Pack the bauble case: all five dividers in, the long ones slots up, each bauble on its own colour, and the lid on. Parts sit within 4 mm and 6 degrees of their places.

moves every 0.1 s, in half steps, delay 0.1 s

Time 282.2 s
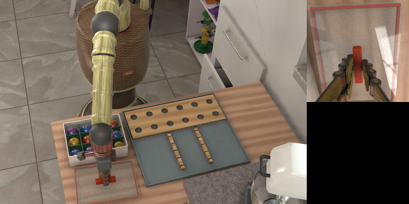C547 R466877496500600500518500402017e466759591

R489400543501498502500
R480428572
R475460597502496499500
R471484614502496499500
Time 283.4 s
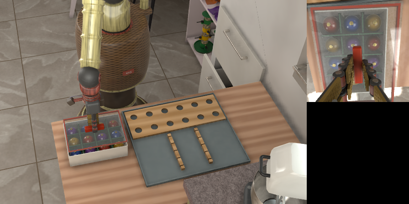C547 R452858548499600500524500403017e459715622

hold
hold
hold
R501504504
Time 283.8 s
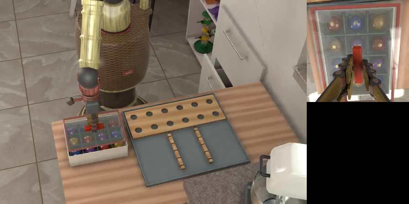C547 R452859548500600500525501403017e459715622

R500514504
R500522504
R501524502
R501520504
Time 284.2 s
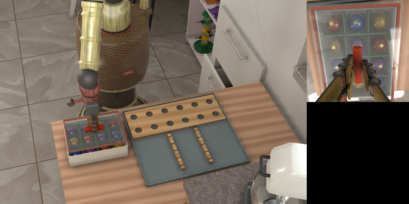C547 R452862549500600500525500403017e459717621

R501512504
R501506502
R501506502
R501506502
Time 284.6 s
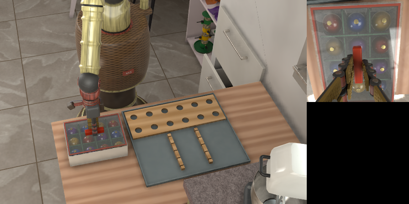C547 R452866549500600500525500403017e459719619

R501508502
R501514502
R501518502
R501518504
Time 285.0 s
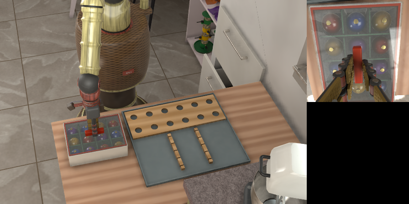C547 R452867549500600500525500403017e458720618

hold
hold
R501516504
R501518504
R501520504
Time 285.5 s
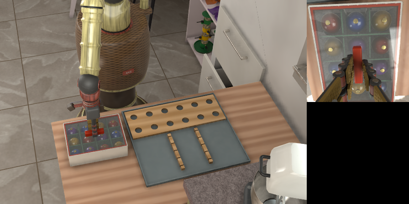C547 R452868549500600500525500403017e458720617

hold
hold
R501508504
R501500502
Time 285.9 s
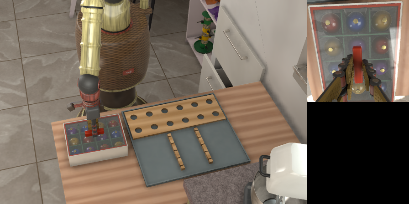C547 R452868549500600500525500403017e458721617

R501496502
R501494502
hold
hold
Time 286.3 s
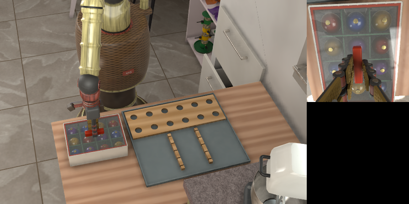C547 R452868549500600500525500403017e458720618

R501494502500500500521
hold
hold
hold
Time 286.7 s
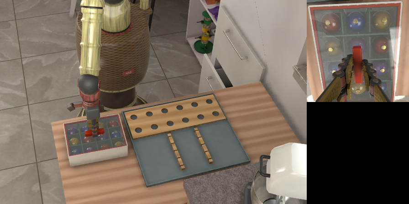C547 R452867548500600500525500403022e458720618

hold
hold
hold
hold
R501490504
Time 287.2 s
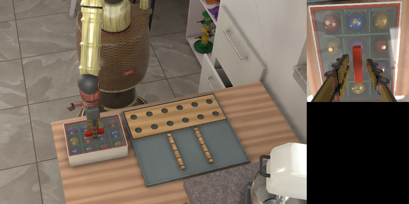C547 R452867548500600501525501403038e458720618

R501476504
R501452502
R501424502
R501404504
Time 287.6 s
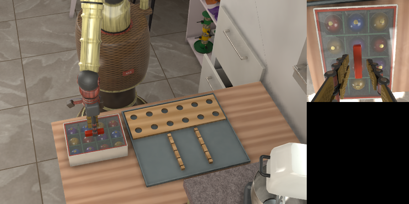C547 R452861548500600500525500403038e459717620

R501398504
R501414502
R501440502
R500468500
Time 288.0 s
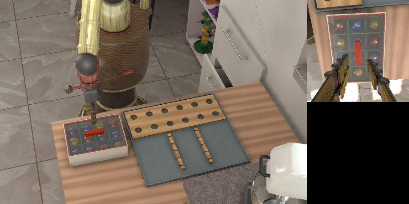C547 R452841549500600500525500403038e460707631

R500486500
R501494502
Re502492489
Re502492489
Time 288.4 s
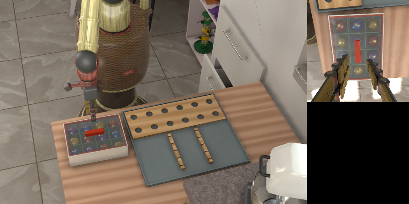C547 R452840548500600501525500403038e460706631

hold
hold
hold
hold
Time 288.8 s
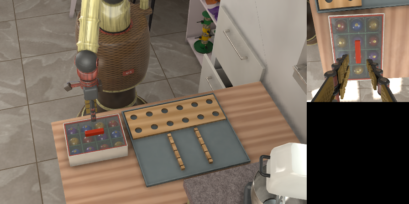C547 R452840549500600501525501403038e460706631

hold
hold
hold
hold
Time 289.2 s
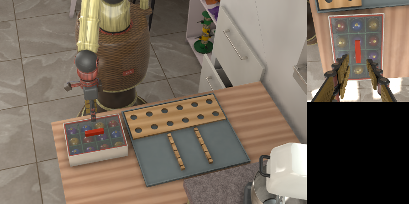C547 R452840549500600501525501403038e460705631

hold
hold
hold
hold
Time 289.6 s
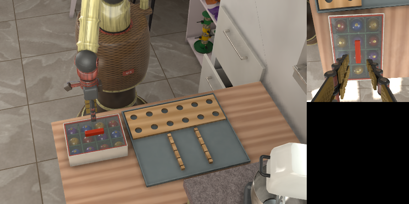C547 R452840549500600501525501403038e460705631

done
